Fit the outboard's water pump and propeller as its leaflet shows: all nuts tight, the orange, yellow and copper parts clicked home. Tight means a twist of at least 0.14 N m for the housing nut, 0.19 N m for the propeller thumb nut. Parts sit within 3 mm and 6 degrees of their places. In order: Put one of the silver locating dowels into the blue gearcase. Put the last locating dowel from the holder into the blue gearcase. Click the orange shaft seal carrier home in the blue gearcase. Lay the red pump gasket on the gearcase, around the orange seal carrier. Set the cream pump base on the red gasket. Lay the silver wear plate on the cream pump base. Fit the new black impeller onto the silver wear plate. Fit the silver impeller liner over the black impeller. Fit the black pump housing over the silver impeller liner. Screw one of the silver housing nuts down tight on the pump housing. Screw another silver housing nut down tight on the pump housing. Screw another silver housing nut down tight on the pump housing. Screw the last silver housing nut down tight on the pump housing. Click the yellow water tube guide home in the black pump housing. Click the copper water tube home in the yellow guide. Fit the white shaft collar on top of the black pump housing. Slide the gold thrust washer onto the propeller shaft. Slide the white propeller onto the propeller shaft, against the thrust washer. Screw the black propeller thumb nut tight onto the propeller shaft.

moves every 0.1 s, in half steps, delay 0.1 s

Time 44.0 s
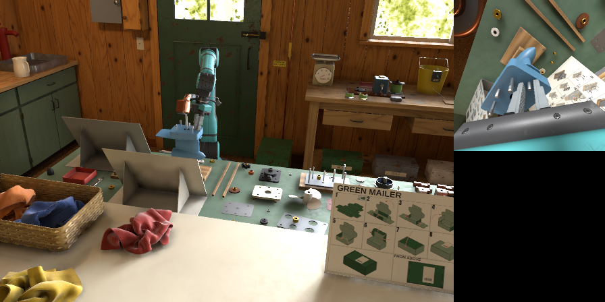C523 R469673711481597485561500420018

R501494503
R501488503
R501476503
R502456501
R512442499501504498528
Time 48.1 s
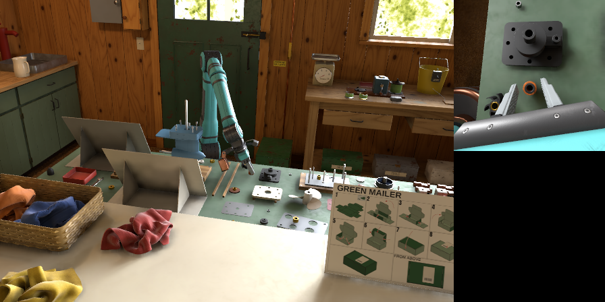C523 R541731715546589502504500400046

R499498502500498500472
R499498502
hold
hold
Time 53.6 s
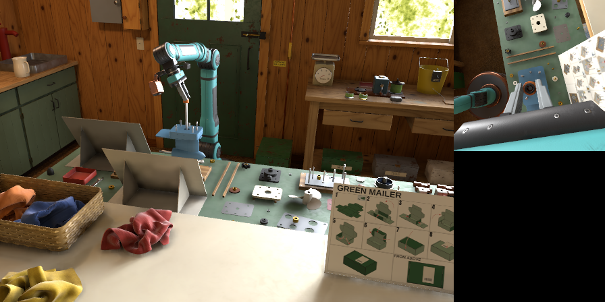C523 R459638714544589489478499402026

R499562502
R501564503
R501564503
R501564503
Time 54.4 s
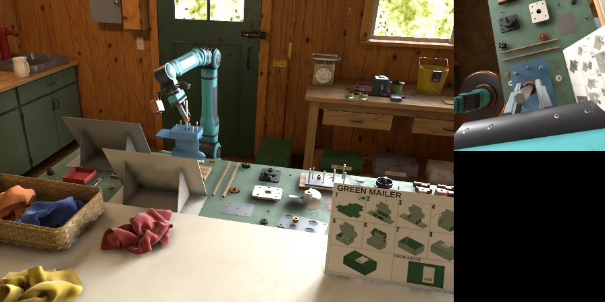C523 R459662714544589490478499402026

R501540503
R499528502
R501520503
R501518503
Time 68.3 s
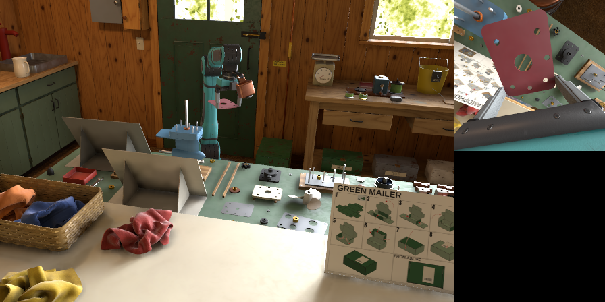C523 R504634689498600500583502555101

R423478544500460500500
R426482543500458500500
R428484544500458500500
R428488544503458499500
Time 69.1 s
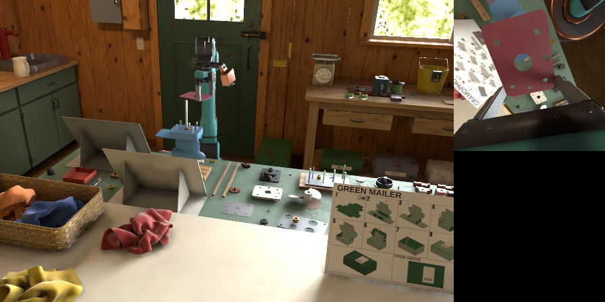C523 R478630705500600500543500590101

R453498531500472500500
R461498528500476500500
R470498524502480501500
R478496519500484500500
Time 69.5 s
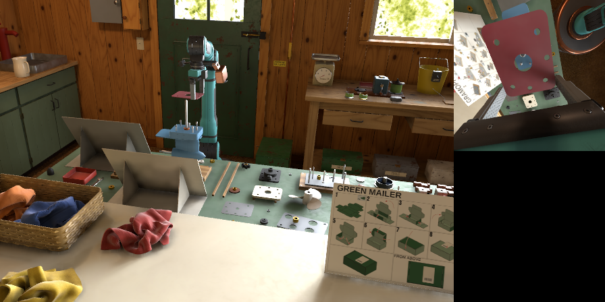C523 R470630711500600500527500596101

R486502511
R493504506500496500500
R497508503
R499508502
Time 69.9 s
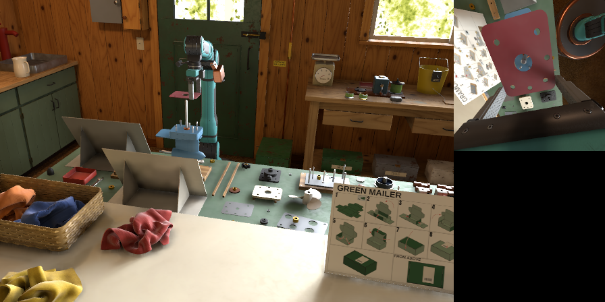C523 R468631712500600500522500597101

R502508501
R502506501
hold
hold
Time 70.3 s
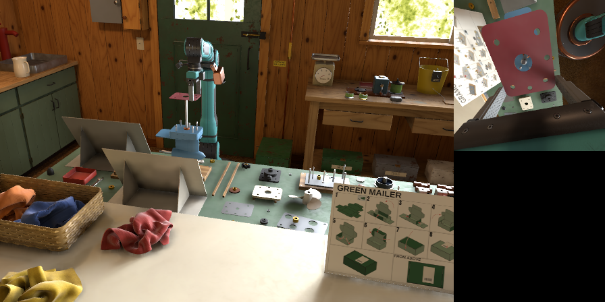C523 R468633711500600500523500597101

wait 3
R501498503
hold
R501500503
hold
R501498503
hold
hold
R501506503500498500500
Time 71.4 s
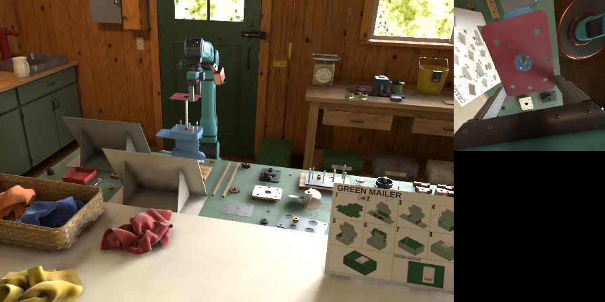C523 R469633711500600500523500597101

R501518503
R501536503
R499552502
R499566502
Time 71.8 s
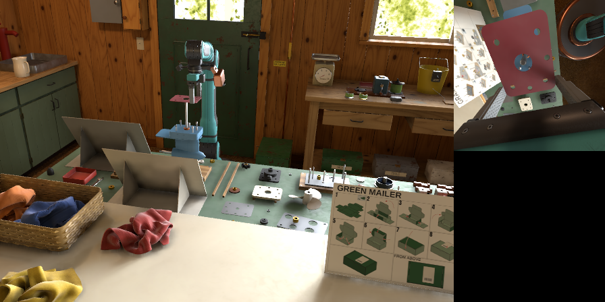C523 R469638711500600500522500598101

R499576502
R501578503
R501576503
R501566503
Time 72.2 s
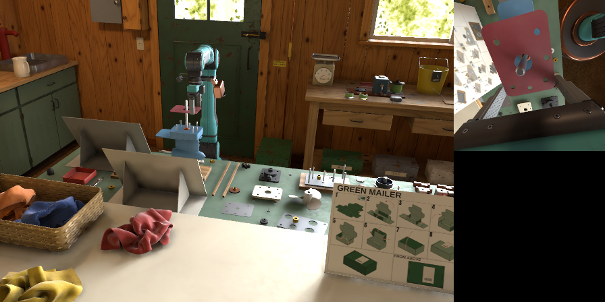C523 R469652711500600500522500598101

R499556502
R499540502
R499530502
R501520503
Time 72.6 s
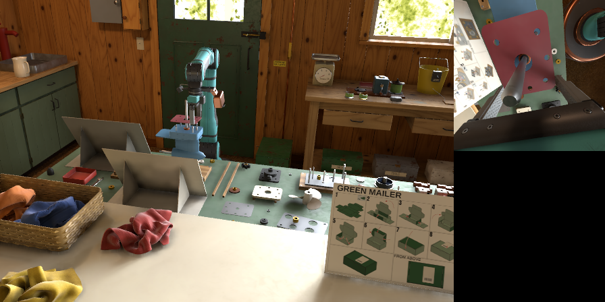C523 R469663711500600500522500598101

R501518503
R499518502
R499518502
R499518502
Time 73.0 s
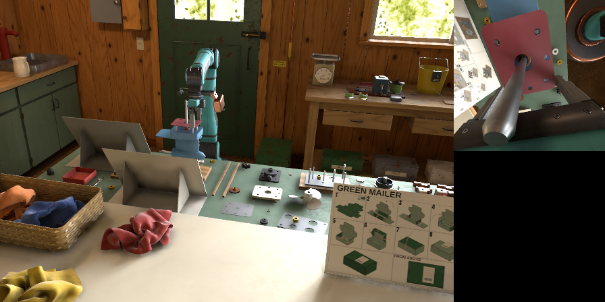C523 R469667711500600500522500598101

R501518503
R501520503
R499522502
R499520502
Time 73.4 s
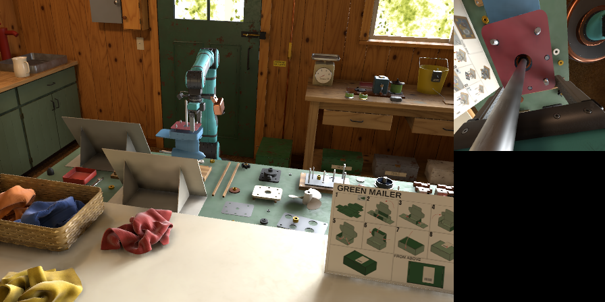C523 R469671711500600500522500598101

R499516502
R501508503
hold
hold
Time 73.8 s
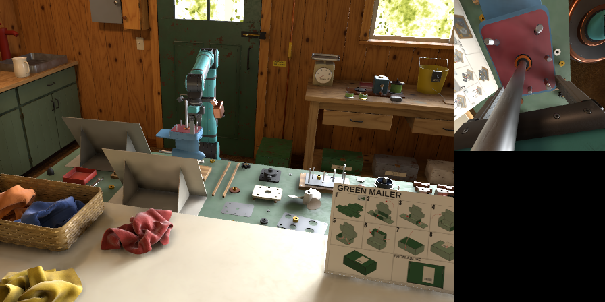C523 R469674711500600500522500598101

hold
hold
R499500502500500500510
hold
hold
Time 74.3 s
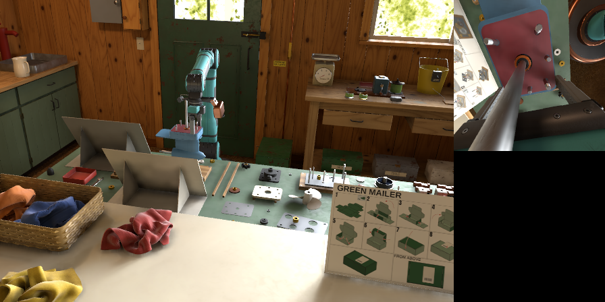C523 R469674711500600500522500598110

hold
R500494500
R499484502
R502464501
R504442502
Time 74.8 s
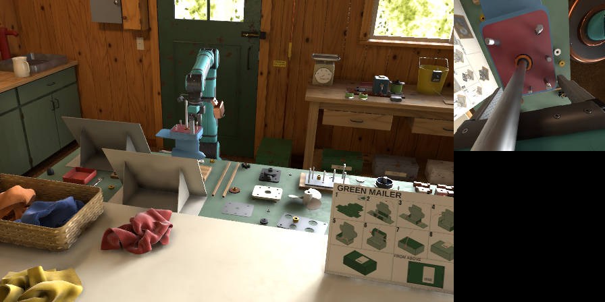C523 R469672711500600500522500598110

R524444491498500504500
R554468472497500507500
R585500457496500509500
R599524450499502508500
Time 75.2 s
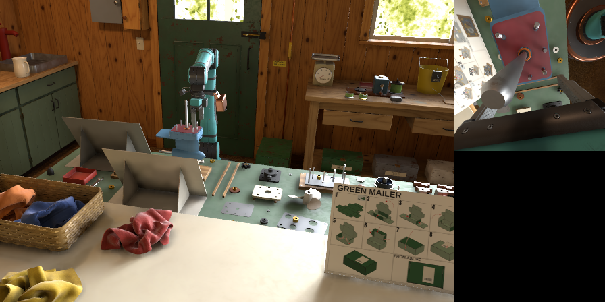C523 R475664708497600499522502598110

R605536451
R605546453
R604554455501500498500
R603558456504500495500
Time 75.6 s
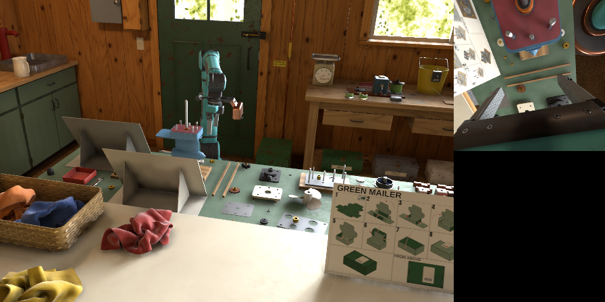C523 R494672698494600499523502597110

R602562458505502494500
R599564459506502492500
R599566461505500489500
R599566459505500489500
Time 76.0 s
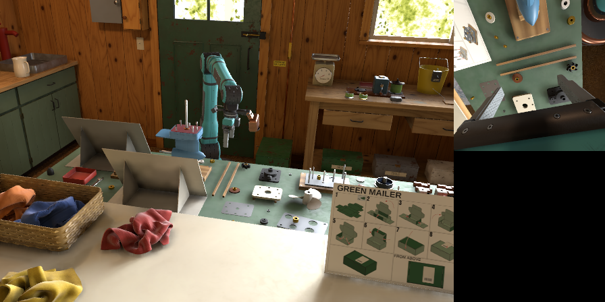C523 R513684690497600503523498597110

R598566458504500491500
R598568458503500493500
R596568458503500493500
R595566455
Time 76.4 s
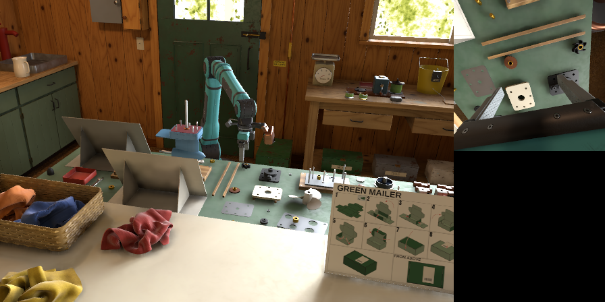C523 R532697681502600506523494597110

R594564452500500496500
R593564450
R590562451496498498500
R585558453496498500500
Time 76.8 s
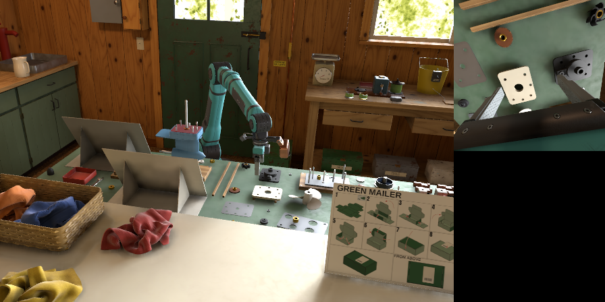C523 R550709672504600506523493597110

R574550457493498501500
R564544461492500503500
R552534467492500503500
R543526473495500502500
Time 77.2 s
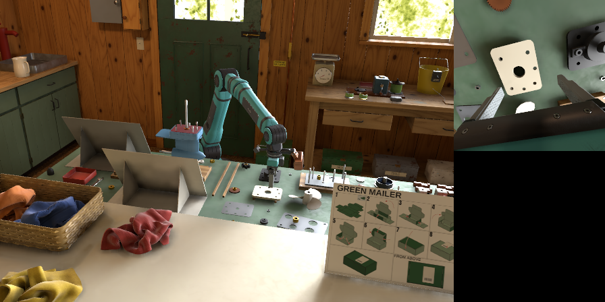C523 R564719664501600503522497597110

R531518481495498502500
R519512487
R510506493
hold
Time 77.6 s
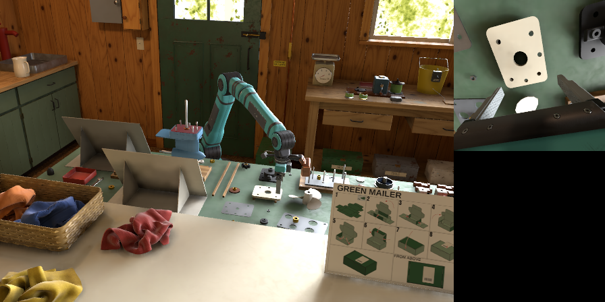C523 R569723660500600500522500598110

hold
hold
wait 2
R497494501
hold
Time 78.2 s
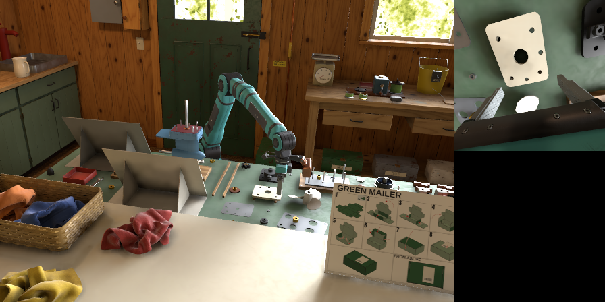C523 R570723659500600500522500598110

hold
hold
R496506500
R490516498
R486528498500502500500
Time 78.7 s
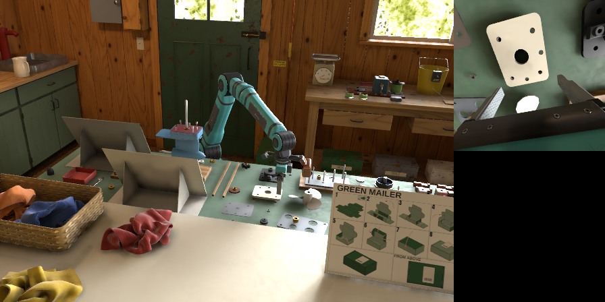C523 R569724659500600500522500598110

R486532498
R489532500
R494524499
R497512501
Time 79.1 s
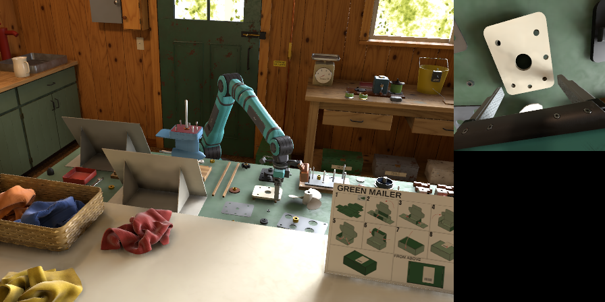C523 R567730658500600500523500597110

R499504502
hold
R499498502499500502483
hold
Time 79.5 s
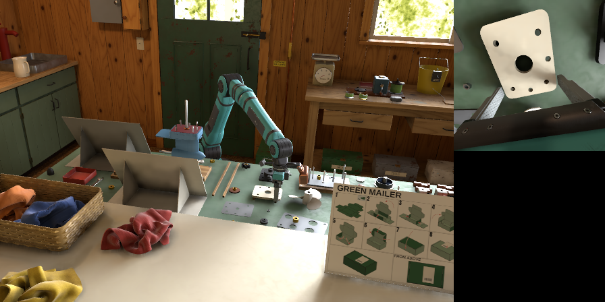C523 R567732658500600500523500597108

R499496502500500500500
hold
hold
hold
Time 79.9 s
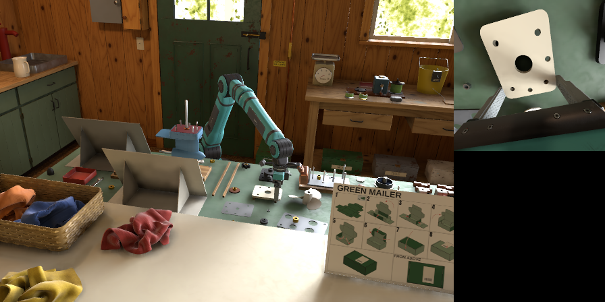C523 R567732658500600500523500597102

R499486502
R498474504
R493454506
R485438509498500499500
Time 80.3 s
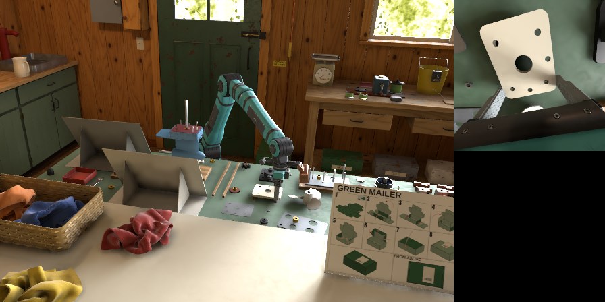C523 R567728659500600500523500597102

R463424519496504498500
R441418528495506496500
R424414536495506496500
R419410538495504498500
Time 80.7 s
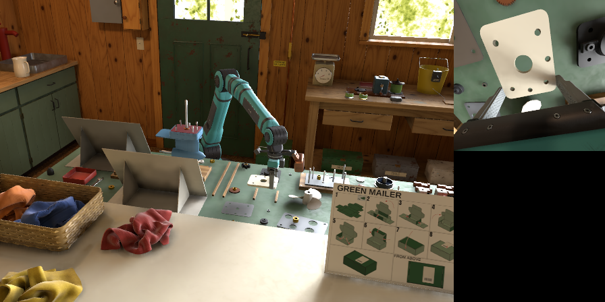C523 R558714663503600497525502597102

R418408540496504498500
R420408541496504498500
R419406538
R421404539497500501500
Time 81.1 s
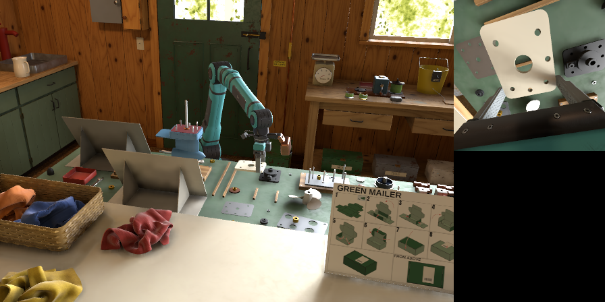C523 R543698670504600495527504596102

R424402538498498504500
R425400539499496506500
R426398537501496507500
R428398538503492508500
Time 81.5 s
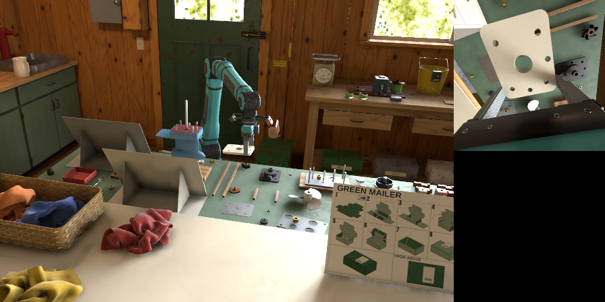C523 R529680677502600494525505597102

R430398539504490511500
R432394539505488513500
R432394539505486513500
R430394539507486514500
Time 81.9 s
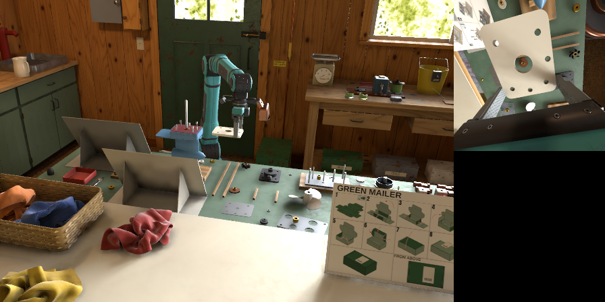C523 R516661684496600496518504598102

R426398541508488512500
R424404542506490511500
R415412547506494507500
R411422552505496504500
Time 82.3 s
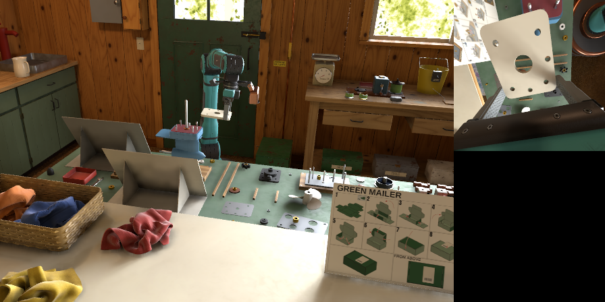C523 R502643692490599500511501599102

R403434555503502499500
R402446557502506496500
R405458556501508494500
R413470551499510493500
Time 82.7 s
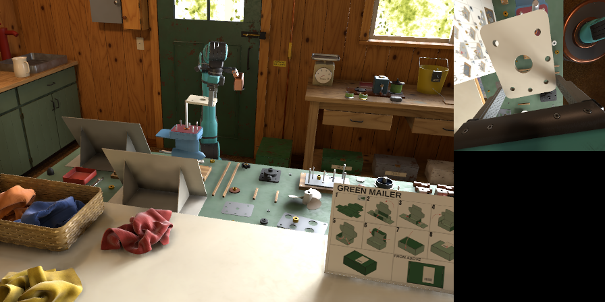C523 R484633702493600501513500599102

R423480544499510493500
R434486538499510493500
R448490532499510493500
R461494524498508495500
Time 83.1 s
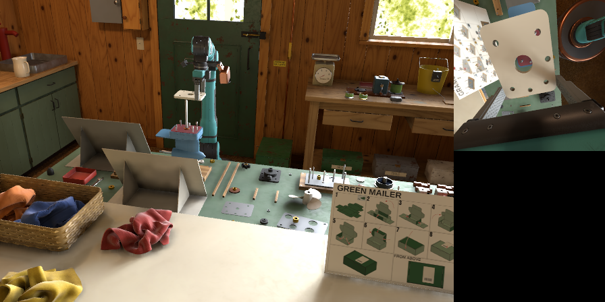C523 R472630710498600501519500598102

R475496517
R485502509500502500500
R496506505
R500508500
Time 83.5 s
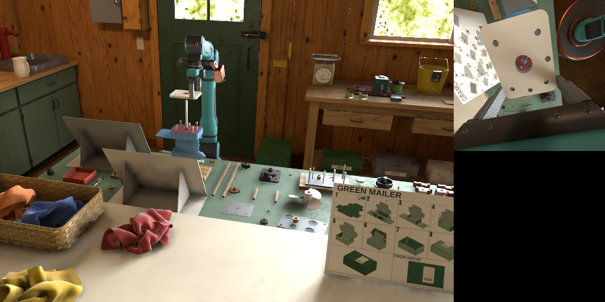C523 R468631712500600500522500598102

R502506501
R502506501
hold
hold
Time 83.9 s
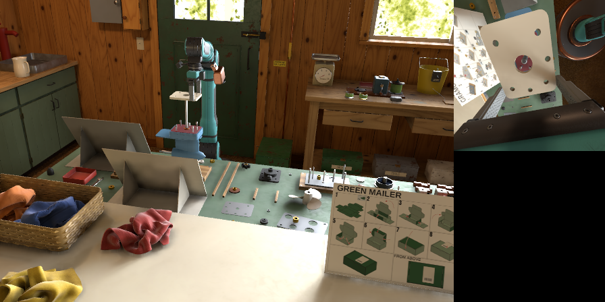C523 R469633711500600500522500598102

hold
R498506504498502499500
R497516503
R497534503
R499550502
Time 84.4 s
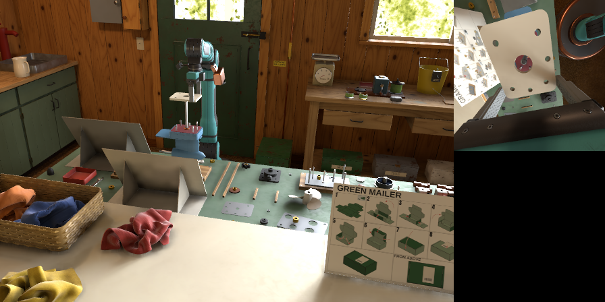C523 R468635711500600500523500597102

R501566503
R501574503
R498578504
R499576502
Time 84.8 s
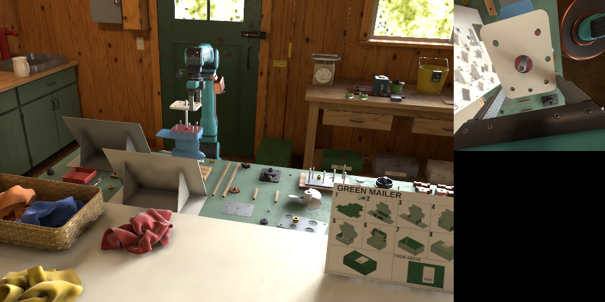C523 R468648711500600500523500597102

R499566502
R501554503
R500538504
R501528503
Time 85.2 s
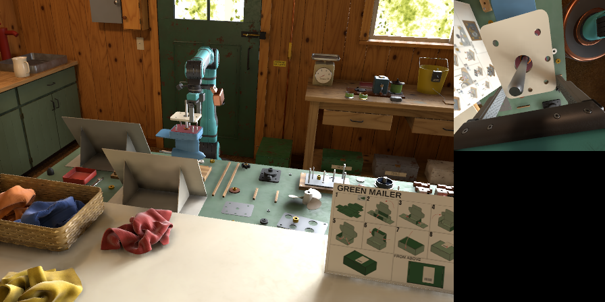C523 R468661711500600500523500597102

R499520502
R499518502
R499516502
R499516502
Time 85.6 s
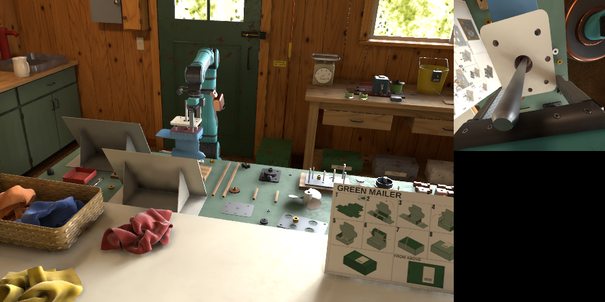C523 R468665711500600500523500597102

R501516503
R501518503
R501518503
R499520502
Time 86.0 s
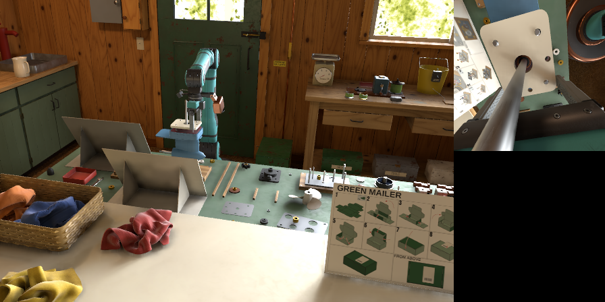C523 R468669711500600500523500597102

R499518502
R499514502
hold
hold
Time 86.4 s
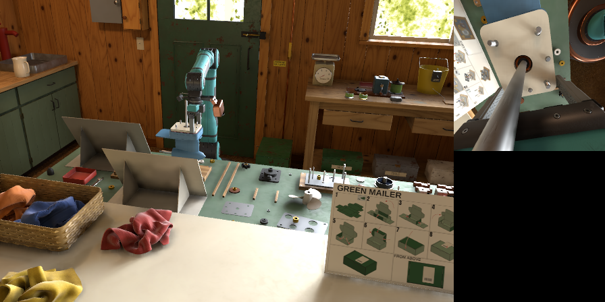C523 R468673711500600500523500597102

R499500502
hold
hold
R499500502498500499510
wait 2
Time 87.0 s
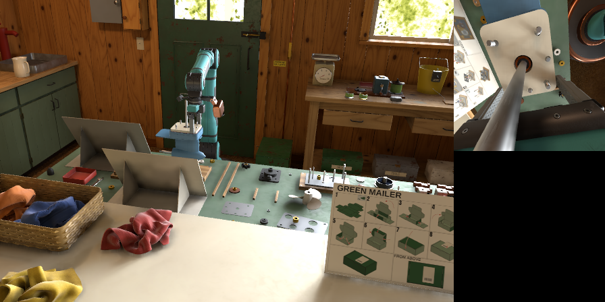C523 R468673711500600500523500597110

hold
R501492503
R501484503
R501466503
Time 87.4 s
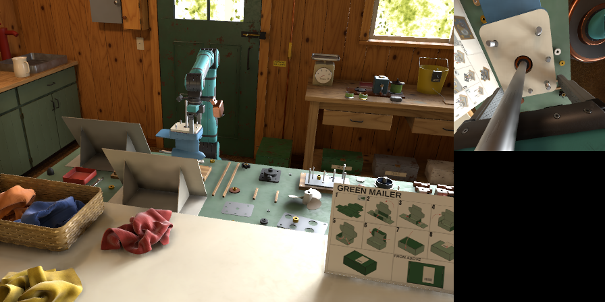C523 R468672711501600499523501597110

R500446500
R515444487501502503500
R539460463499506506500
R563490438499510508500
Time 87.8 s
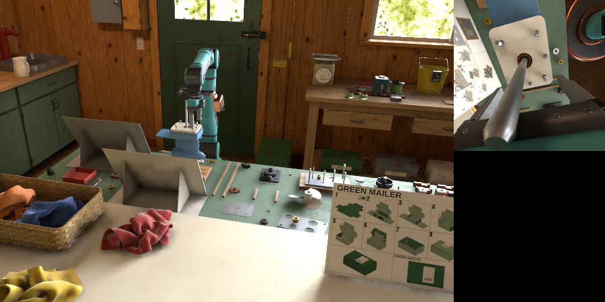C523 R470664710500600499523501597110

R576514424499510508500
R578530419499508506500
R576540418501504503500
R572548418503500499500
